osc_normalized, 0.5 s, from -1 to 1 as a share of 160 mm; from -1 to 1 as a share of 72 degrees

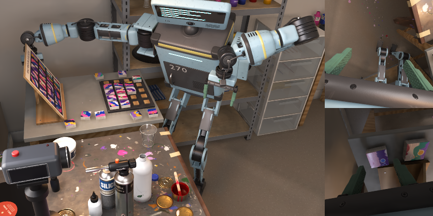R 344 -794 54, 16 18 -97, -74 68 0, 60. L 325 218 212, 0 -2 -100, 0 -100 2, 110. Base. Camera 1560 451 1026, -76 -30 -58, -40 91 5

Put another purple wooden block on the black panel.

[0.009, 0.004, -0.006, 0.000, 0.000, 0.000, -0.09, 0.000, 0.000, 0.000, 0.000, 0.000, 0.000, -1.00, -0.001, -0.002, 0.000]
